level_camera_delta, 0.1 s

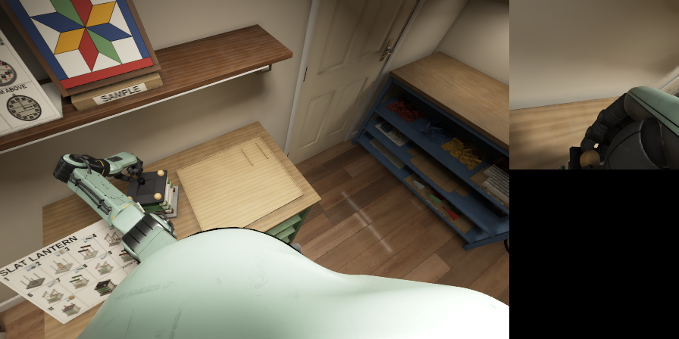R -506 749 468, 0 100 0, 39 0 92, 14, tips 18 39 148, 32 72 150, 8 72 150, -14 51 68. Base. Camera 936, 0 83 55, 100 0 0

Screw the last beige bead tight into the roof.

R501499500500499500487t504512497i499494498m500495498r500500500 B500500500
